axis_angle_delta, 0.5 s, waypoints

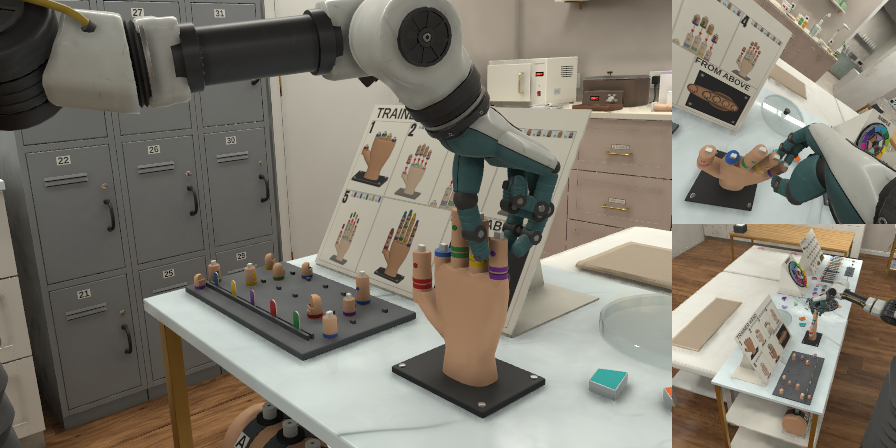R 516 -591 161, 2 2 -100, 97 -24 2, 22, tips 14 28 125, 24 65 126, 6 65 125, -10 42 58, -22 40 52. Base. Camera 44 -962 331, 58 78 -24, 79 -61 -5

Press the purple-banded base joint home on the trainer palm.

position: 0.0 0.0 1.5; gripper: 2.4; thumb: 0.1 -0.1 0.0; index: -0.1 0.1 0.0; middle: 0.1 0.1 0.0; ring: 0.0 -0.2 0.8; little: 0.1 -0.1 0.5
base: 0.0 0.0 0.0
